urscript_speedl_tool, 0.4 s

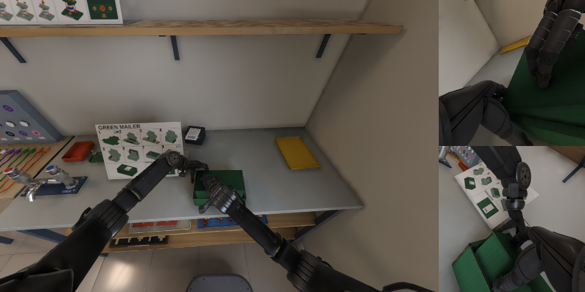R -55 599 333, -12 96 24, -42 -27 87, 69, tips 13 -1 105, 20 80 105, 5 79 105, -9 33 56, -18 32 50. L -99 647 427, 18 97 -16, -76 4 -65, 81, tips 13 10 103, 17 -89 104, 3 -90 105, -11 -90 102, -24 -88 85. Base. Head 0 45. Camera 704, 0 71 71, 100 0 0

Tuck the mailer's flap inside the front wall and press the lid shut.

speedl(in_tool([0.005, -0.008, 0.020, 0.60, 0.00, -0.01]), a=5) # right
rq_move(90) # right
set_thumb([0.003, 0.018, 0.000]) # right
set_index([0.000, -0.009, 0.001]) # right
set_middle([0.000, -0.012, -0.001]) # right
set_ring([0.000, 0.001, -0.006]) # right
set_little([0.001, 0.000, -0.005]) # right
speedl(in_tool([0.000, 0.000, 0.000, 0.00, 0.00, 0.00]), a=5) # left
rq_move(0) # left
set_thumb([0.000, 0.000, 0.000]) # left
set_index([0.000, 0.013, 0.003]) # left
set_middle([0.000, 0.000, 0.000]) # left
set_ring([0.000, 0.000, 0.000]) # left
set_little([0.000, 0.000, 0.000]) # left
set_base([0.000, 0.000, 0.000])
set_head([0.00, 0.00])
